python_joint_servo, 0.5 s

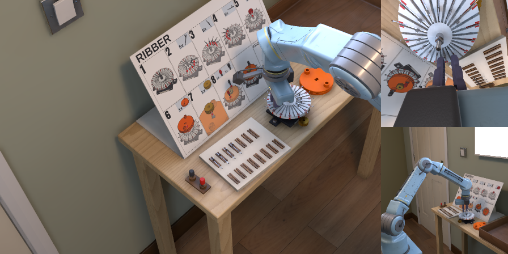R joints -27 45 -38 91 14 65 79, 616 30 824, -1 0 -100, -87 48 0, 12. Torso joints 397. Camera 4 796 1887, 51 -40 -77, -69 -72 -8
arm.servo_j([-0.468, 0.784, -0.666, 1.594, 0.248, 1.133, 1.387])
arm.gripper.move(0.012)
torso.move(0.397)

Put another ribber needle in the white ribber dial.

arm.servo_j([-0.469, 0.711, -0.501, 1.564, 0.083, 1.129, 0.982])
